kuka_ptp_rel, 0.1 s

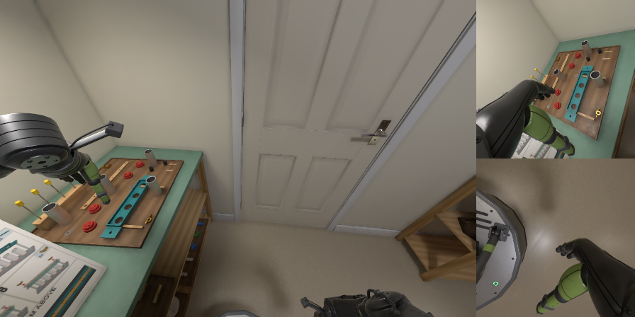R joints 20 28 -110 32 105 -21 24, 122 -332 437, -71 23 -67, 61 -28 -74, 96, tips 15 -12 123, 21 106 124, 4 106 125, -13 107 122, -28 104 102. L joints 125 73 -107 130 71 -101 94, 398 349 1107, 0 0 -100, -72 -69 0, 96, tips 15 12 123, 21 -106 124, 4 -106 125, -13 -107 122, -28 -104 102. Torso joints 448. Base. Head -3 39. Camera 105 -2 1428, 78 -4 -63, -5 -100 0

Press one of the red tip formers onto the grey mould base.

L: PTP_REL {A1 -0.03, A2 -0.01, A3 -0.02, A4 -0.07, A5 -0.03, A6 0.05, A7 -0.05}
SET_base({forward -1.4, left 8.4, turn_left -1.69})
